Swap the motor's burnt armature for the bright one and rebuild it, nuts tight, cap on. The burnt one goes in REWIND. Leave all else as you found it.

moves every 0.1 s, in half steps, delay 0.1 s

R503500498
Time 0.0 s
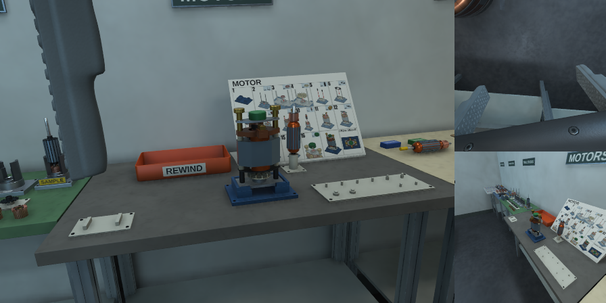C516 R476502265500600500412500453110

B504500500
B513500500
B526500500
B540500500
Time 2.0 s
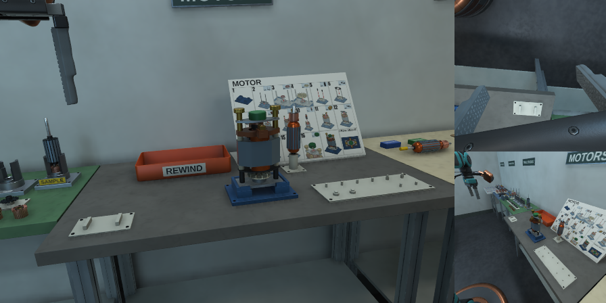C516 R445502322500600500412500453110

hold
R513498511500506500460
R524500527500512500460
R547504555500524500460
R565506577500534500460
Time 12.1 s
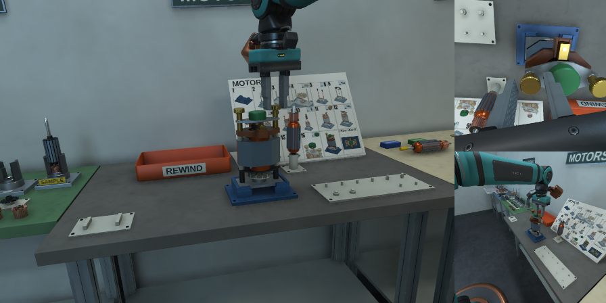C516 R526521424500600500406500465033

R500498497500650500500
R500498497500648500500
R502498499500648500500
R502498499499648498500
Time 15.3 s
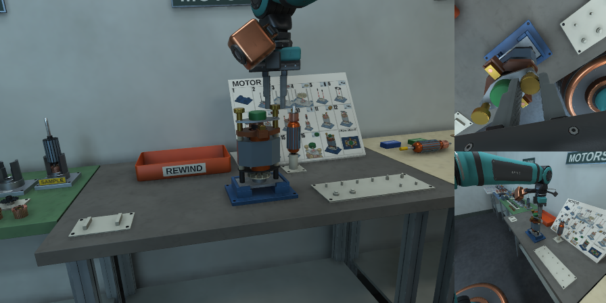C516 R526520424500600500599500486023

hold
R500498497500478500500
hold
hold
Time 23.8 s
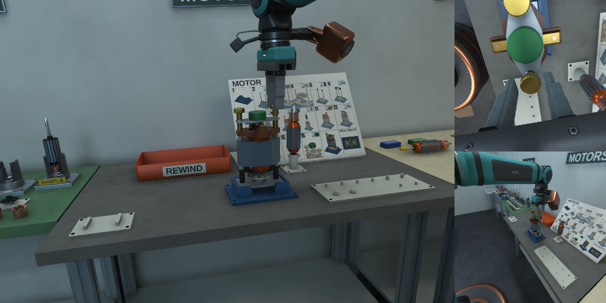C516 R526520424500600500475500597033

R502498499500394500500
R500498497500362500500
R500498497500352500500
R500498497500350500500
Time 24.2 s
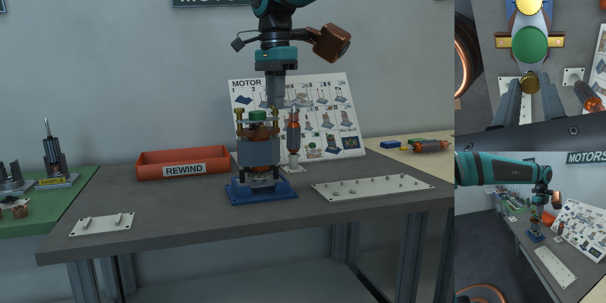C516 R526520424500600500453500588023

R500498497500350500500
R500498497500352500500
R500498497500352500500
R500498497500352500500
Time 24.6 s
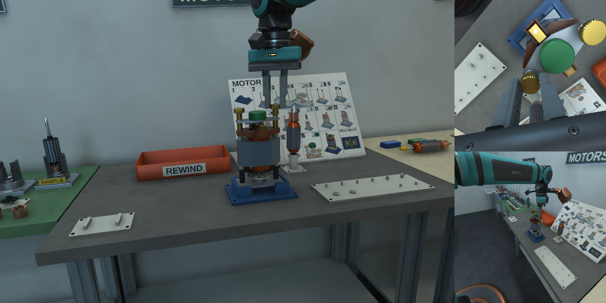C516 R526520424500600500406500534023

R500498497500350500500
R500498497500350500500
R500498497500350500500
R500498497500352500500
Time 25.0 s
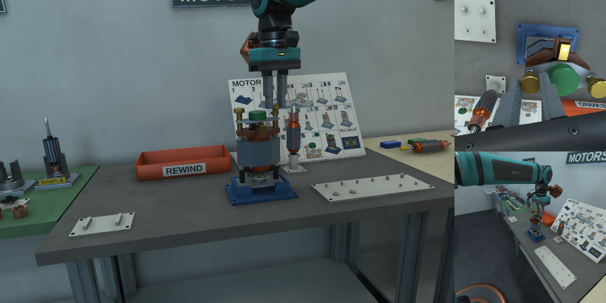C516 R526520424500600500417500444023

R500498497500352500500
R500498497500352500500
R500498497500350500500
R500498497500350500500
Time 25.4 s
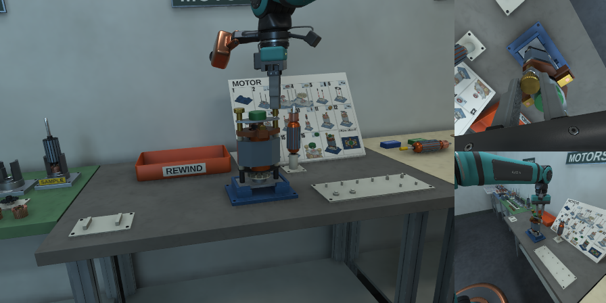C516 R526520424500600500485500401023

R500498497500350500500
R500498497500352500500
R500498497500352500500
R500498497500352500500
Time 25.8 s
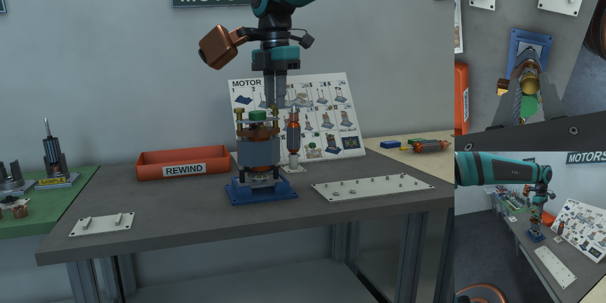C516 R526520424500600500564500423023

R500498497500350500500
R500498497500358500500
R500498497500396500500
hold
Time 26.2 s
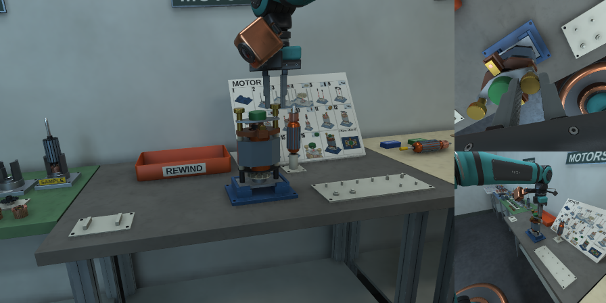C516 R526520424500600500600500495023

hold
hold
hold
hold
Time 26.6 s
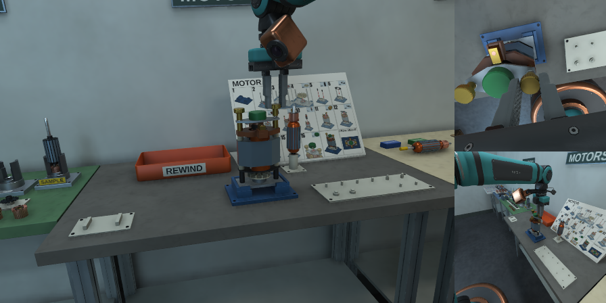C516 R526520424500600500598500520023

R500498497500546500510
R500498497500592500500
R500498497500632500500
R502498499500646500500
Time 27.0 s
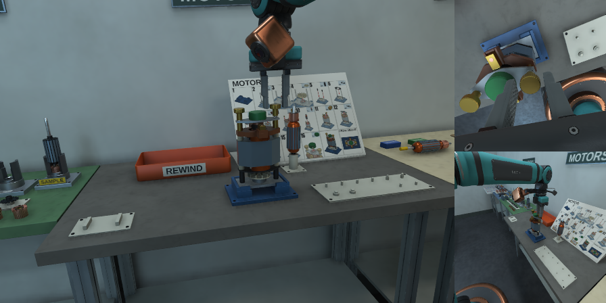C516 R526520424500600500600500492033

R502496499500648500500
R502496499501650502500
R502496499501648502500
R500498497501650502500
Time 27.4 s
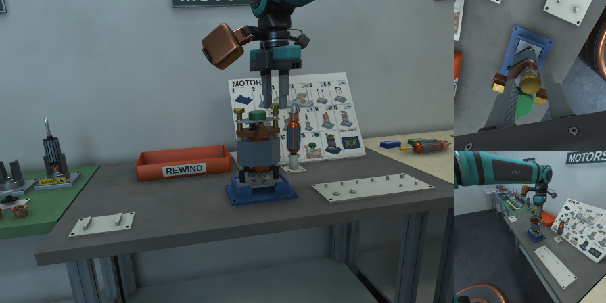C516 R526520424501600500561499421033

R499498498501648502500
R499498498501650502500
R500498500500648500500
R502498499500648500500
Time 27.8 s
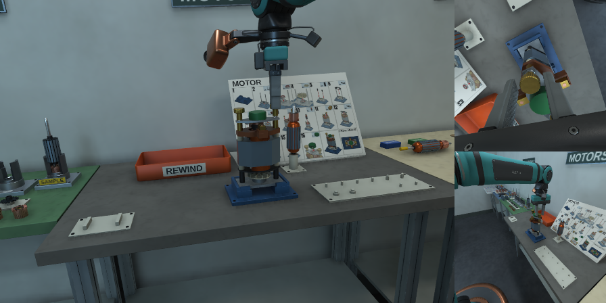C516 R526520424500600500483500402033

R502498499502648499500
R500498497502650499500
R500496497502650499500
R500498497500650500500
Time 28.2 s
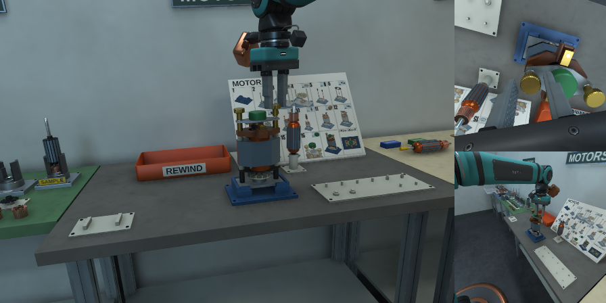C516 R526520424500600500415500447033

R500498497500648500500
R500498497500648500500
R500496497500648497500
R500496497499648498500
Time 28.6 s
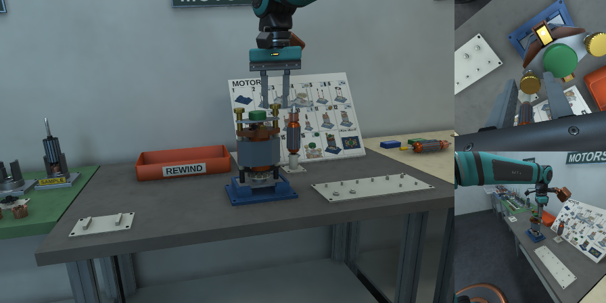C516 R526520424499600500404499527033

R502498499499648498500
R500498500500650500500
R502498499500650500500
R500498497500634500479
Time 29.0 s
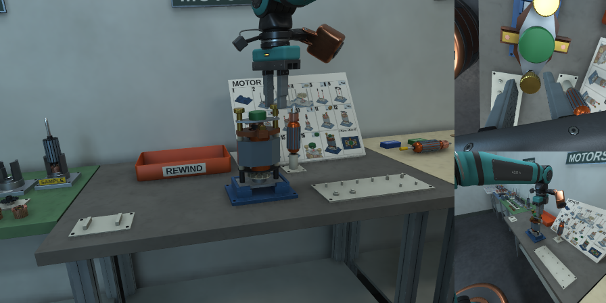C516 R526520424500600500456500590033

R500498497499556498500
R500498497499466498500
R500498497499394498500
R500498497500362500500
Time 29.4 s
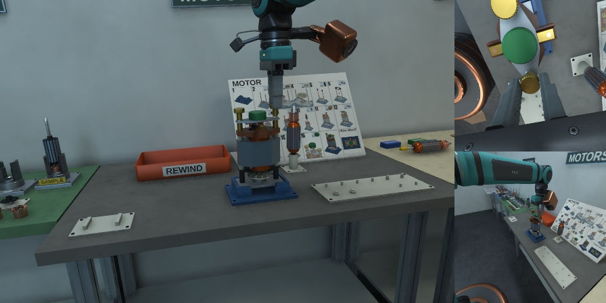C516 R526520424500600500488500599024

R500498497500352500500
R500498497500350500500
R500498497500350500500
R500498497500352500500
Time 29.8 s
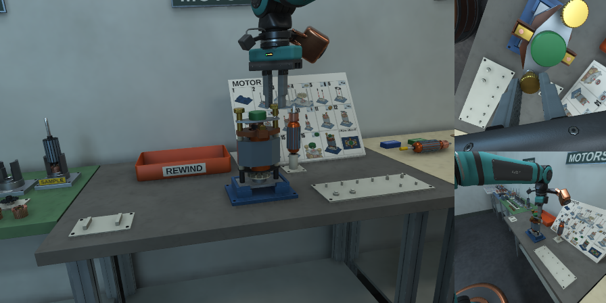C516 R526520424500600500415500553023

R500498497500352500500
R500498497500352500500
R500498497500350500500
R500498497500350500500
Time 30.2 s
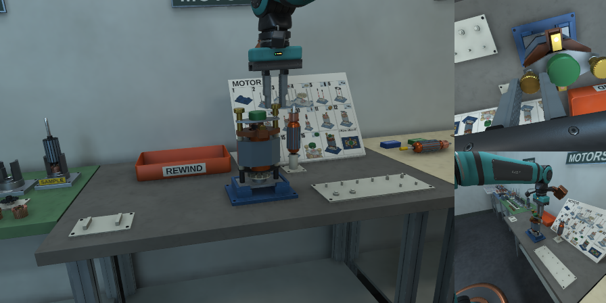C516 R526520424500600500404500473023

R500498497500350500500
R500498497500352500500
R500498497500352500500
R500498497500352500500
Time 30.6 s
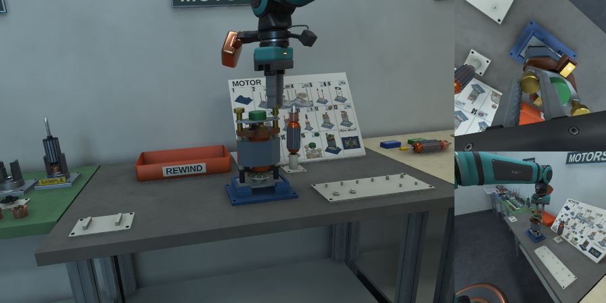C516 R526520424500600500456500410023

R502498499500350500500
R502498499500350500500
R502498499500350500500
R502498499500352500500
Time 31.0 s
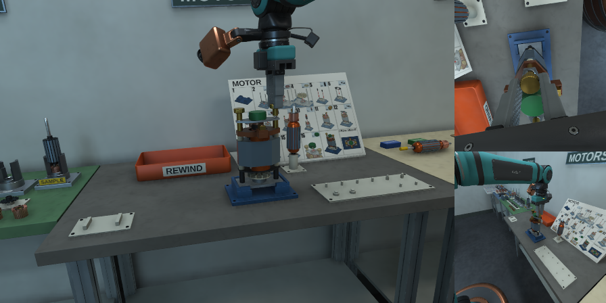C516 R526520424500600500537500407023

R502498499500352500500
R502498499500352500500
R502498499500350500500
R502498499500358500500
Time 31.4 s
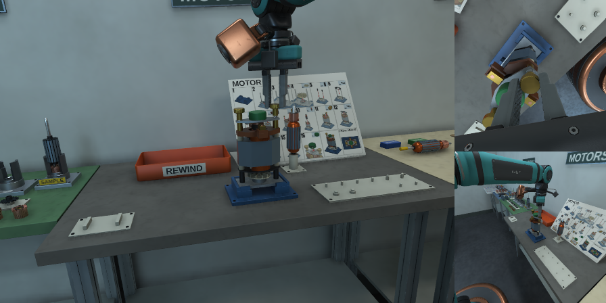C516 R526520424500600500594500465023

R502498499500398500500
R502498499500442500500
hold
hold
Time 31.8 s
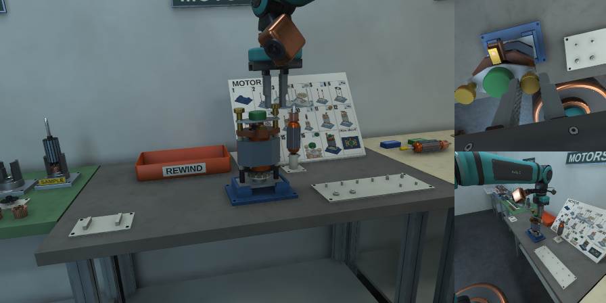C516 R526520424500600500598500519023

hold
hold
R502498499500548500510
R502498499500594500500
R500498497500632500500
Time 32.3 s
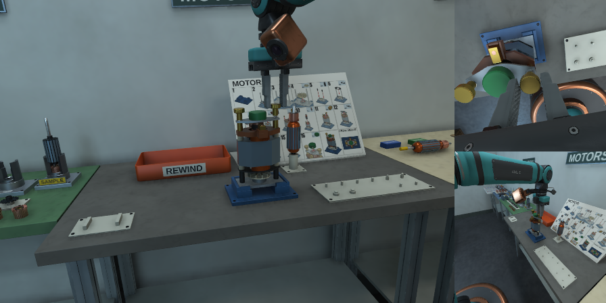C516 R526520424500600500599500517034

R499498498500644500500
R499498498500648500500
R500498497501650502500
R500496497501650502500
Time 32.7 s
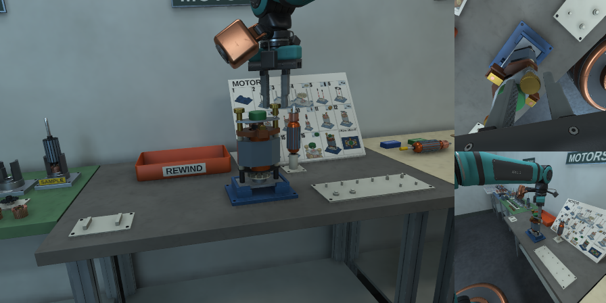C516 R526520424500600499583499444033

R500496497503648500500
R502496499500648500500
R502498499500648500500
R502498499500650500500
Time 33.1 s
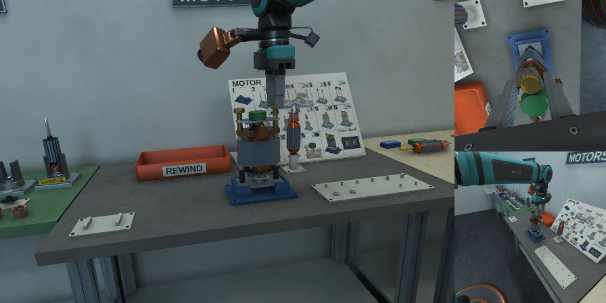C516 R526520424500600500514500401033

R500498497502650499500
R500498497502650499500
R500498497502648499500
R500498497502648499500
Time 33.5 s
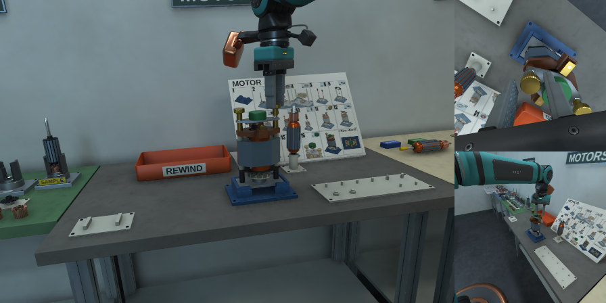C516 R526520424500600499436499424033

R500498497502648499500
R499498498502648499500
R499496498500648500500
R502496499500648500500
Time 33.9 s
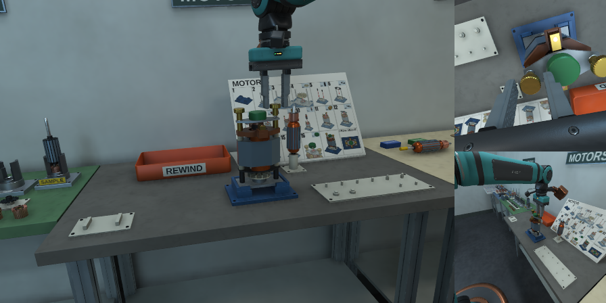C516 R526520424500600500400500496033

R502498499500650500500
R502498499499650498500
R500498497499650498500
R500498497499648498500
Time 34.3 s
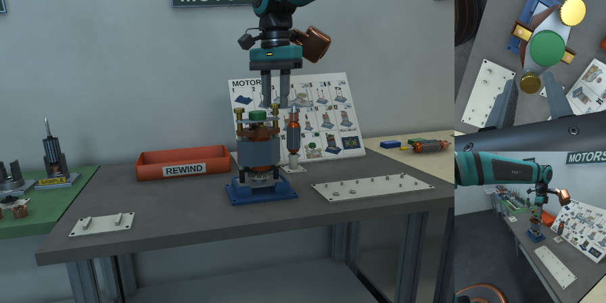C516 R526520424499600500430500572033

R500498497500634500479
R500498497500556500500
R499496498500466500500
R500496497500394500500
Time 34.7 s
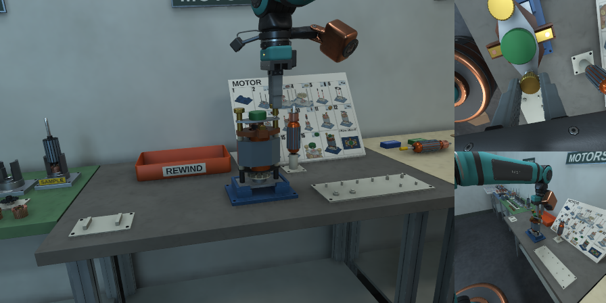C516 R526520424500600500495500600024

R500496497500364500500
R500496497500354500500
R500496497500352500500
R500496497500352500500
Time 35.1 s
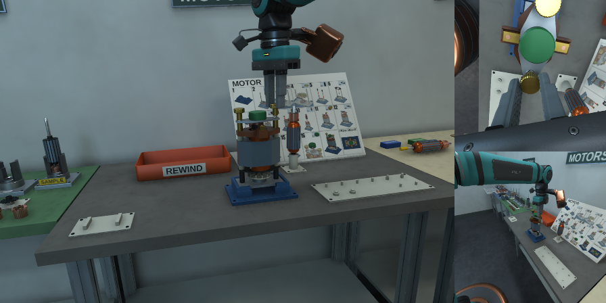C516 R526520424500600500436500577024

R500496497500352500500
R500496497500352500500
R500496497500352500500
R500494497500352500500
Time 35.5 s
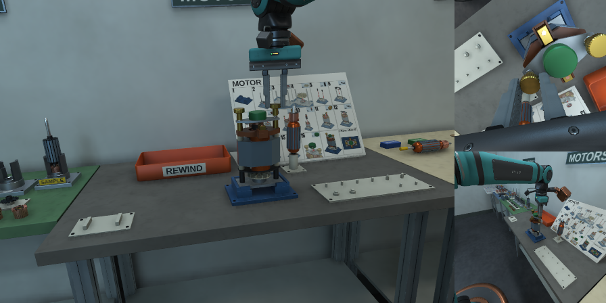C516 R526520424500600500400500505024

R500494497500352500500
R500494497500354500500
R502494499500360500500
R502496499498400501500
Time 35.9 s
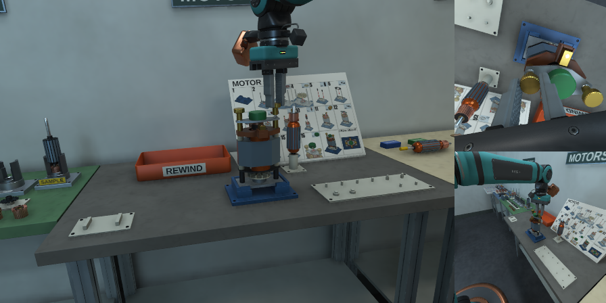C516 R526519424501600500429500430024

R502496499498444501500
hold
R499498498501494502500
hold
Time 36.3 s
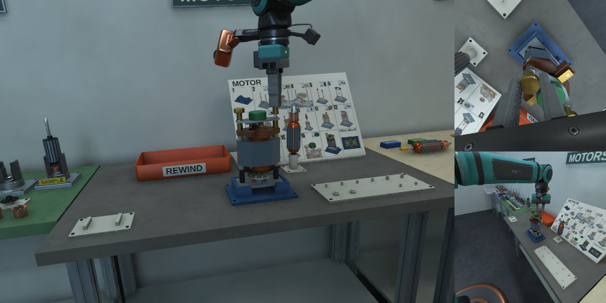C516 R526519424500600500466500406024

R500498497
R502496499500500500500
R502490499500504500500
R502478499500508500500
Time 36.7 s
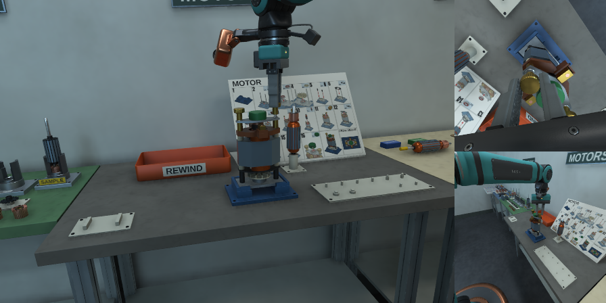C516 R526519424500600500467500406024

R508466497500514500500
R520456498500522500500
R543460498500530500500
R570472501500538500500
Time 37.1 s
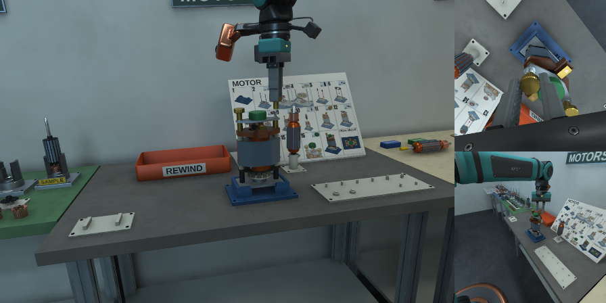C516 R526516424500600500462500407024

R591496503500544500500
R601520504500546500500
R600540505499548498500
R596554503500546497500
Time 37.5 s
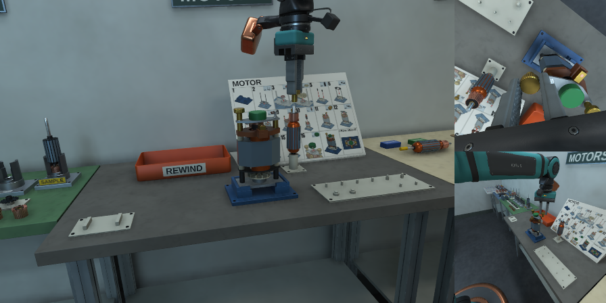C516 R539513425499600500441499420024

R587564501500548497500
R582574500502548499500
R574580501502548499500
R570584501502546499500
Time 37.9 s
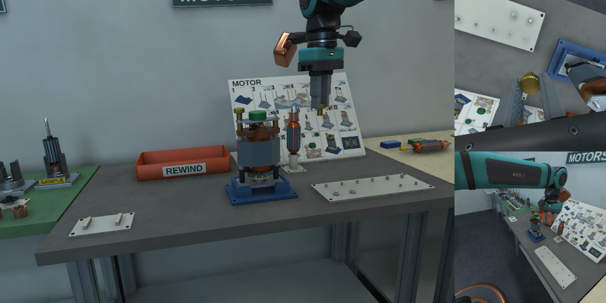C516 R554523425500600500421499438024

R566586502500546500500
R563588502500548500500
R560590501500548500500
R554594500500548497500
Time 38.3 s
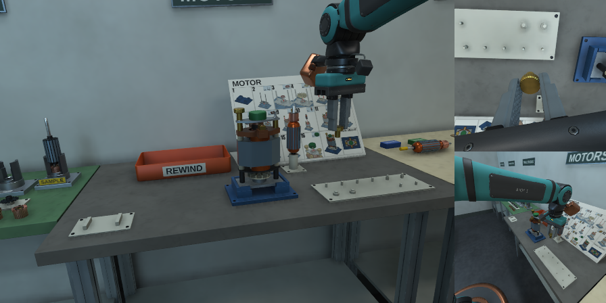C516 R565537426499600500408499461024

R552594500500546497500
R549594499500546497500
R542582500500540500500
R532564499500532500500
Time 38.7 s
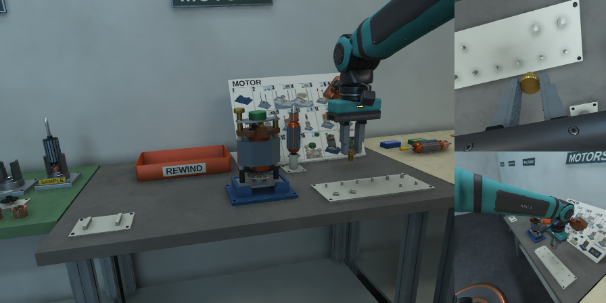C516 R574553426500600500401500487024

R519540499500520500500
hold
R503506498502504499500
hold
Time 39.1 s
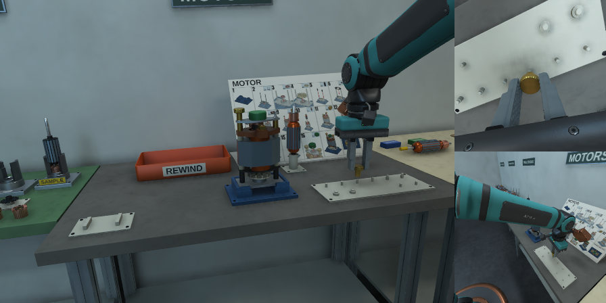C516 R578562427500600499400500502024

hold
hold
R499506498
R499516498
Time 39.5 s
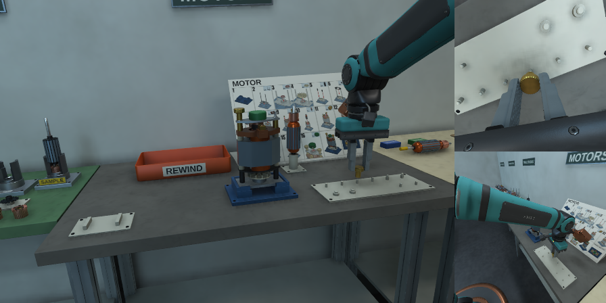C516 R578562427500600500400500502024

R499522498
R499524498
R500516497
hold
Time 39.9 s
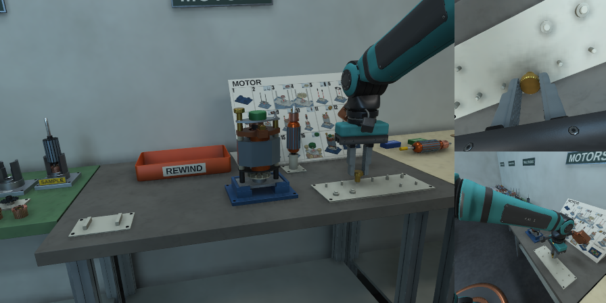C516 R578566427500600500400500502024

hold
hold
R500498497500500500511
hold
hold
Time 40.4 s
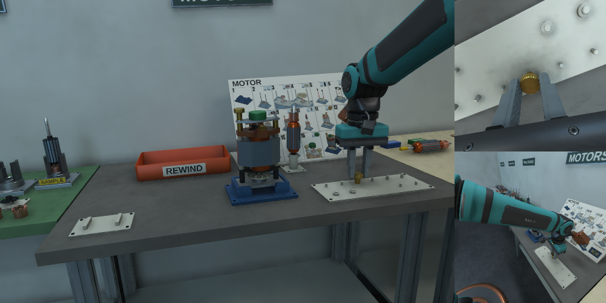C516 R578567427500600500400500502025

R499498498
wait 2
R499482498500506500500
R496462498500512500500
R485428496500526500500
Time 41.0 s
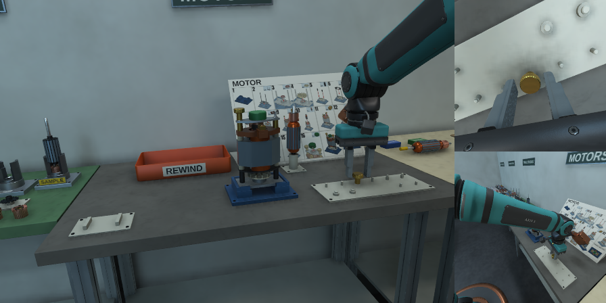C516 R578566427500600500400500504035

R469402495500536500500
R448384493500544500500
R431382490500546500500
R417386491500548500500
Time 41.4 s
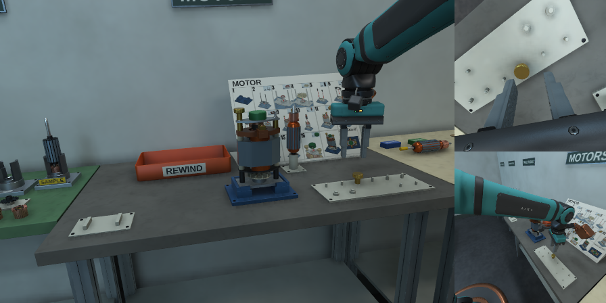C516 R573551426500600500403500523035

R409392489500548500500
R401398490500550500500
R395404487500548500500
R389410489500548500500
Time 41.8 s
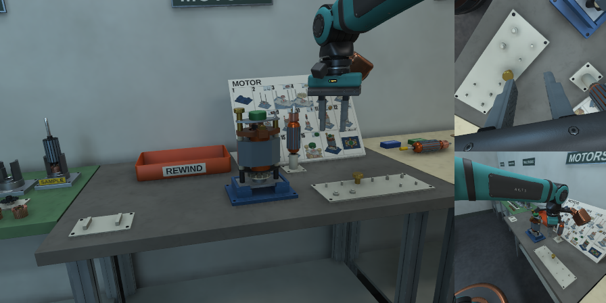C516 R558534425500600500413500549035

R383418488498548501500
R377426487498550501500
R375436487500550503500
R369446486501550502500
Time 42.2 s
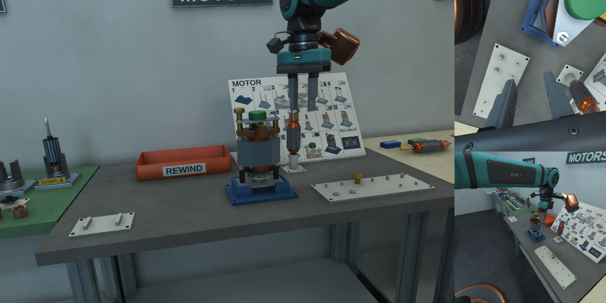C516 R539521423500600500429500571035

R368456484501548502500
R366470485498548501500
R370484487498546501500
R391494489498538501500
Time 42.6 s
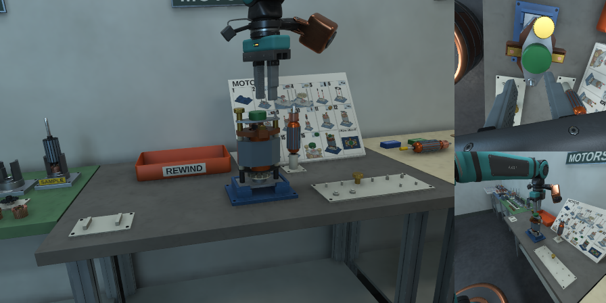C516 R518514421500600500451500587035

R420500491498528501500
R455500493
hold
hold
